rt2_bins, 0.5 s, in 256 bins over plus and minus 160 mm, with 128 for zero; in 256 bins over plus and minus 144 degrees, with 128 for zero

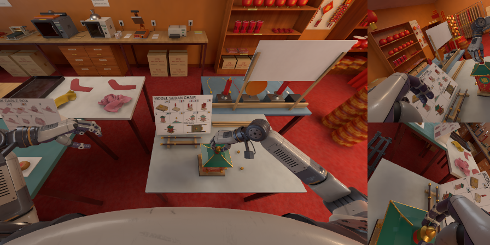R 412 -178 1040, -1 -1 -100, 34 94 -2, 20, tips 15 29 124, 23 64 125, 6 64 126, -9 40 59, -21 40 53. L 369 351 1205, 10 -47 -87, -65 64 -42, 46, tips 15 -16 124, 24 -77 125, 6 -77 125, -10 -41 66, -22 -39 60. Base. Head 0 51. Camera 125 -1 1613, 63 0 -78, 0 -100 0

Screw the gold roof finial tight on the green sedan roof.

0 128 128 128 128 128 73 241 128 130 128 127 127 128 128 126 128 127 129 127 128 129 127 128 128 128 128 128 128 130 128 128 128 128 128 128 128 128 128 128 128 128 128 128 128 128 128 128 128 128
